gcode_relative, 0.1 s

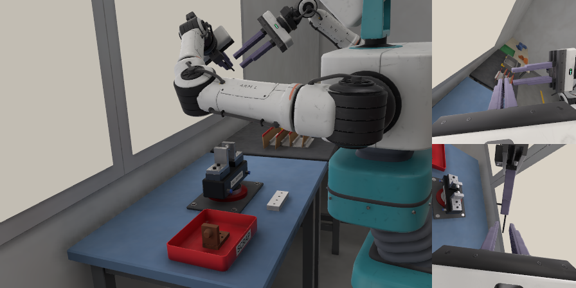R 544 -293 1256, 71 40 -58, 69 -20 70, 30. L 563 -239 1247, 16 -90 -41, -70 -40 59, 4. Base. Camera -103 876 1355, 52 -81 -27, -85 -53 -6

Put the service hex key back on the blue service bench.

T2 G91 G1 X0.0 Y0.0 Z0.0 A0.0 B0.0 C0.0 S0.4
M100 (base) 0.0 0.0 3.4
